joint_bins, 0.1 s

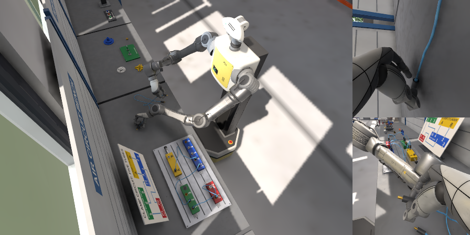R joints 27 38 -18 116 87 -85 6, 509 -133 159, -46 30 -84, 54 84 1, 2, tips 18 38 122, 19 63 124, 7 49 68, -11 47 60. L joints 48 7 -64 60 -7 -46 15, 777 -41 15, 58 40 -71, -57 82 0, 14, tips 16 -29 122, 18 -72 123, 7 -47 81, -11 -44 71. Torso joints 793. Base. Camera 853 822 1406, -23 -49 -84, -91 42 0

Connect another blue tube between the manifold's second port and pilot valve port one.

128 128 128 128 128 128 128 0 128 128 128 128 128 128 128 128 128 128 128 128 128 127 128 124 127 131 129 35 128 128 128 128 128 128 128 128 128 128 128 128 128 128 128 128
